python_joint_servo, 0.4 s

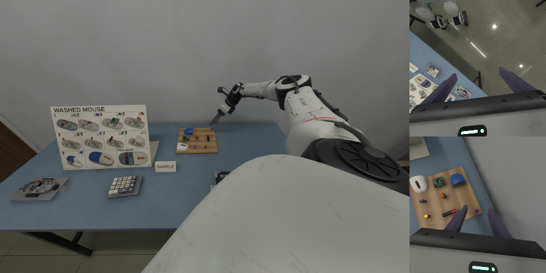R joints 93 74 -121 47 -42 49 -54, 516 -676 77, 51 9 -86, 16 -99 -1, 62. L joints 135 34 -121 59 -57 106 -160, 518 319 420, 0 0 -100, 0 100 0, 128. Torso joints 376. Base. Head -52 40. Camera 122 -68 555, 47 -61 -64, -79 -61 0
right.servo_j([1.617, 1.293, -2.116, 0.814, -0.737, 0.855, -0.950])
right.gripper.move(0.062)
left.servo_j([2.362, 0.594, -2.109, 1.036, -1.001, 1.859, -2.792])
left.gripper.move(0.128)
torso.move(0.376)
base.move(0.000, 0.000, 0.000)
head.move(-0.915, 0.697)

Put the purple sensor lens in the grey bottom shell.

right.servo_j([1.595, 1.285, -2.116, 0.801, -0.722, 0.809, -0.918])
